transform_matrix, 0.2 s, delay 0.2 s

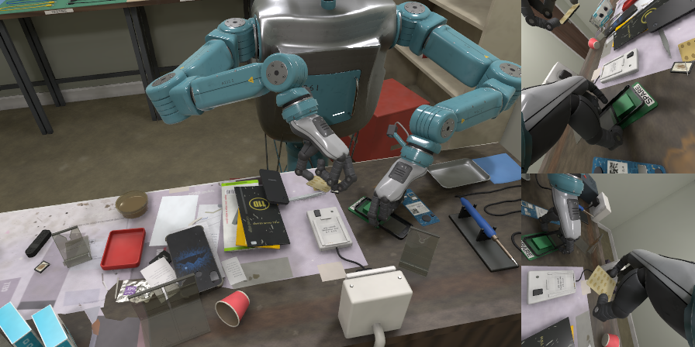R 635 -129 153, 20 -17 -96, 73 69 3, 24, tips 17 20 107, 17 74 107, 6 44 66. L 601 29 14, 3 -1 -100, -61 79 -2, 35, tips 15 -12 116, 15 -81 117, 6 -43 73. Base. Camera 1172 -288 646, -77 7 -63, 13 99 -5
right matrix: -0.658 0.726 0.200 0.635 0.706 0.687 -0.172 -0.129 -0.262 0.028 -0.965 0.153; gripper: 0.024; thumb: 0.017 0.020 0.107; index: 0.017 0.074 0.107; middle: 0.006 0.044 0.066
left matrix: -0.792 -0.610 0.031 0.601 -0.610 0.792 -0.007 0.029 -0.021 -0.024 -0.999 0.014; gripper: 0.035; thumb: 0.015 -0.012 0.116; index: 0.015 -0.081 0.117; middle: 0.006 -0.043 0.073
base: 0.000 0.000 0.000

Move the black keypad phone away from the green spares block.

right matrix: -0.658 0.726 0.200 0.635 0.706 0.687 -0.172 -0.129 -0.262 0.028 -0.965 0.154; gripper: 0.010; thumb: 0.017 0.022 0.106; index: 0.017 0.071 0.106; middle: 0.006 0.044 0.065
left matrix: -0.792 -0.609 0.032 0.601 -0.610 0.792 -0.006 0.029 -0.022 -0.025 -0.999 0.006; gripper: 0.030; thumb: 0.015 -0.015 0.115; index: 0.015 -0.078 0.115; middle: 0.006 -0.043 0.070
